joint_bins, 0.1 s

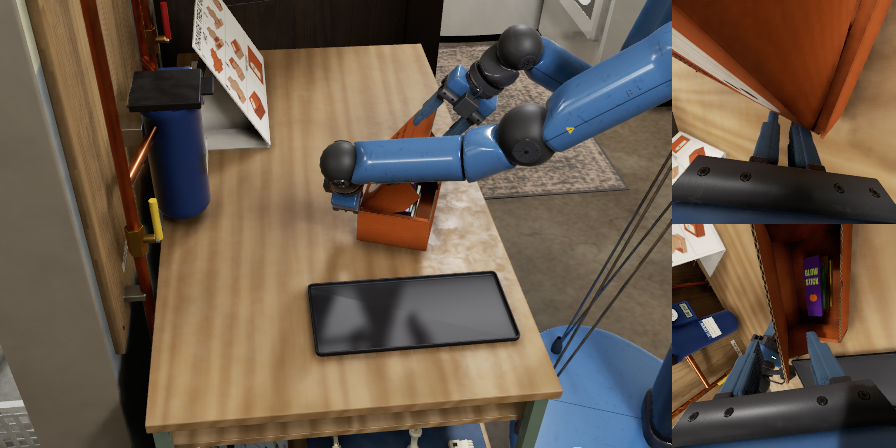R joints -41 12 113 -22 -96 -59, 507 46 1019, 58 1 -81, -81 -3 -58, 55. L joints 0 40 36 37 -77 -7, 643 82 849, 2 -59 -81, -3 81 -59, 16. Torso joints 734. Base. Camera 379 1279 1822, 19 -74 -65, -97 -25 1

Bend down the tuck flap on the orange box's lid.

128 128 128 128 129 128 148 128 128 127 128 128 128 43 128 128 128 128
